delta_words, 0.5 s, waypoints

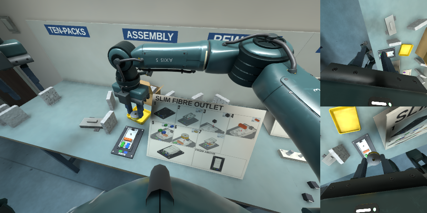R -94 320 311, 0 100 0, 90 0 -44, 39. L -382 197 279, 1 100 1, 64 -1 77, 45. Base. Head 0 43. Camera 523, 0 68 73, 100 0 0

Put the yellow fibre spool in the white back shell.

R left 42 down 109 away 28 ccw 11 close 2 L right 0 B500500500
